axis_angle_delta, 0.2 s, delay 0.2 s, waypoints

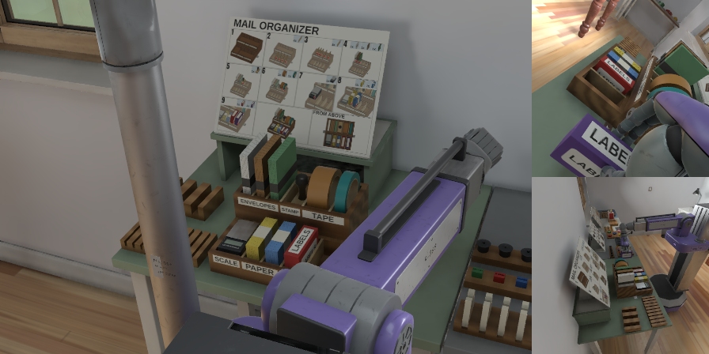R 596 30 926, 0 1 -100, 0 100 1, 29, tips 15 25 122, 23 70 123, 6 69 123, -8 28 66, -17 31 57. Base. Camera -569 -230 1822, 75 38 -54, 41 -91 -7

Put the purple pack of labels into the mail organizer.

position: -4.1 8.3 2.3; rotation: -0.48 0.64 0.59 0.7; gripper: 1.6; thumb: 0.2 2.2 -0.8; index: -0.1 -1.1 -0.2; middle: 0.0 -1.5 -0.5; ring: 0.0 0.0 -0.3; little: 0.0 0.0 0.1
base: 0.0 -0.1 0.0
